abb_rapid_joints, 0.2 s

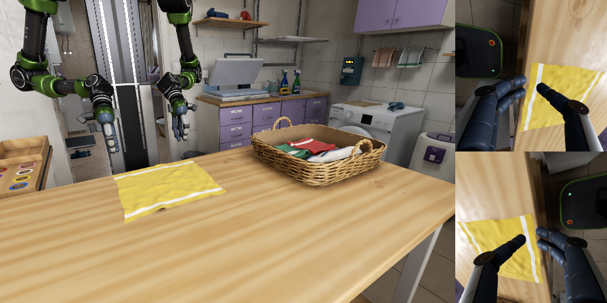R joints -40 -38 130 -44 -54 -120, 321 -132 974, 27 2 -96, -96 10 -27, 16, tips 0 -17 145, 12 16 147, -12 16 147. L joints -40 -38 130 -43 -53 -121, 321 127 975, 27 -3 -96, 96 7 27, 16, tips 0 17 145, 12 -16 146, -12 -16 147. Torso joints 773. Base. Camera 1187 -195 1263, -79 49 -36, 53 85 0
T_ROB_R: MoveAbsJ [-39.5,-37.8,129.9,-43.9,-54.2,-119.7], vmax, fine, tool0;
T_ROB_R: g_MoveTo 16.0;
T_ROB_R: Set_thumb [0.0,-17.0,145.3];
T_ROB_R: Set_index [11.5,16.2,146.7];
T_ROB_R: Set_middle [-11.5,16.1,146.6];
T_ROB_L: MoveAbsJ [-39.8,-37.7,129.9,-43.2,-53.1,-121.1], vmax, fine, tool0;
T_ROB_L: g_MoveTo 16.1;
T_ROB_L: Set_thumb [0.0,17.3,145.4];
T_ROB_L: Set_index [11.5,-16.1,146.5];
T_ROB_L: Set_middle [-11.5,-15.8,146.7];
Set_torso [772.7];
Set_base [0.0,0.0,0.0];

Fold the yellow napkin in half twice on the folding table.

T_ROB_R: MoveAbsJ [-41.0,-38.4,129.5,-46.1,-54.1,-117.1], vmax, fine, tool0;
T_ROB_R: g_MoveTo 17.7;
T_ROB_R: Set_thumb [0.0,-19.4,145.3];
T_ROB_R: Set_index [11.5,18.6,146.7];
T_ROB_R: Set_middle [-11.5,18.7,146.6];
T_ROB_L: MoveAbsJ [-41.2,-38.3,129.6,-45.1,-53.1,-118.7], vmax, fine, tool0;
T_ROB_L: g_MoveTo 18.0;
T_ROB_L: Set_thumb [0.0,19.8,145.4];
T_ROB_L: Set_index [11.5,-18.7,146.5];
T_ROB_L: Set_middle [-11.5,-18.2,146.8];
